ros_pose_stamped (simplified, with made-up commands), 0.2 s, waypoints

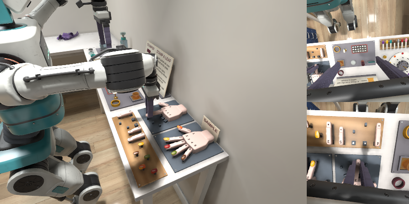R 480 -171 38, 0 0 -100, 16 99 0, 16. L 403 179 269, 0 0 -100, 0 100 0, 128. Base. Camera 214 -725 556, 37 72 -59, 89 -46 0
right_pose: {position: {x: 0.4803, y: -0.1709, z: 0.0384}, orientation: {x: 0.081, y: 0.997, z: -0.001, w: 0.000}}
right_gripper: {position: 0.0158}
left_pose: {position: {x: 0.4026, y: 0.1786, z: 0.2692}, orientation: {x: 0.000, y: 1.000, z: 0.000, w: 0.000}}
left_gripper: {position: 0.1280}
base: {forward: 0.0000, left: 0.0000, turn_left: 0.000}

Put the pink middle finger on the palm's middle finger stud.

right_pose: {position: {x: 0.4812, y: -0.1703, z: 0.0354}, orientation: {x: 0.083, y: 0.997, z: -0.002, w: 0.000}}
right_gripper: {position: 0.0000}
